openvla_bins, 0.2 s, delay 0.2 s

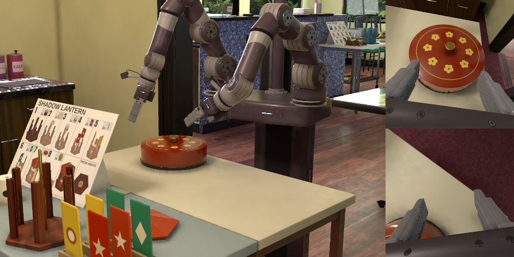R -225 -47 2157, -38 90 20, -2 -22 97, 76. L 23 -31 1912, -55 44 71, 73 -15 66, 94. Base. Camera 583, 0 -97 -23

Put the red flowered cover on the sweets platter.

done
